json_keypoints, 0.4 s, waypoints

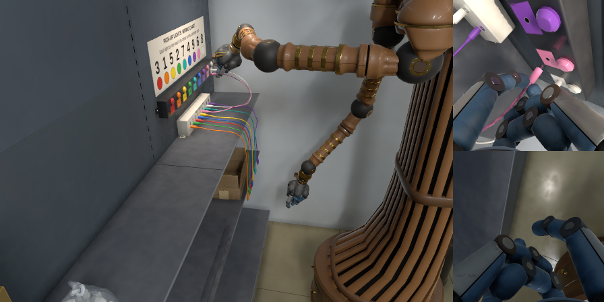R 443 -325 381, 30 -2 -95, -82 50 -27, 0, tips 0 28 137, 20 1 179, 0 -25 92, -20 0 178. L 842 -330 1167, 58 -33 -74, 81 25 52, 0, tips 0 -29 135, 11 0 178, 0 27 88, -9 0 177. Base. Camera 379 1309 1641, 23 -85 -48, -97 -23 -5
{"right": {"points": [406.6, -322.6, 495.5, 450.8, -329.5, 383.7, 434.3, -319.5, 378.3], "thumb": [0.0, 27.8, 136.6], "index": [20.0, 0.5, 178.7], "middle": [0.0, -24.6, 92.0], "ring": [-19.9, 0.2, 178.5]}, "left": {"points": [772.6, -290.3, 1255.9, 850.4, -327.3, 1171.7, 834.1, -332.4, 1161.3], "thumb": [0.0, -28.9, 135.2], "index": [11.3, -0.3, 178.4], "middle": [0.4, 26.9, 88.0], "ring": [-9.2, -0.2, 177.4]}, "base": [0.0, 0.0, 0.000]}

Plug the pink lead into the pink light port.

{"right": {"points": [406.5, -322.5, 495.6, 450.6, -329.5, 383.7, 434.1, -319.5, 378.4], "thumb": [0.0, 34.6, 122.1], "index": [20.0, 0.5, 178.6], "middle": [0.0, -23.4, 103.8], "ring": [-20.0, 0.1, 178.5]}, "left": {"points": [778.8, -291.4, 1254.1, 859.1, -327.7, 1172.0, 843.1, -333.2, 1161.2], "thumb": [0.0, -34.0, 122.1], "index": [-3.4, -0.1, 169.0], "middle": [0.4, 26.1, 100.5], "ring": [5.2, -1.0, 168.1]}}
